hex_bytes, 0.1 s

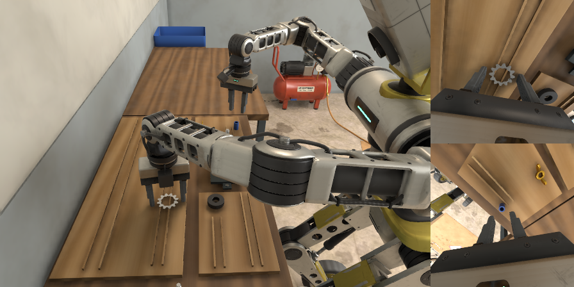R 82 458 884, 0 100 0, -89 0 46, 32. L -112 525 520, 0 100 0, 98 0 22, 66. Base. Camera 554, 1 57 82, 100 -1 0

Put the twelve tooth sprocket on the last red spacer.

800800800800800800B4B800800800800800800A11800800800
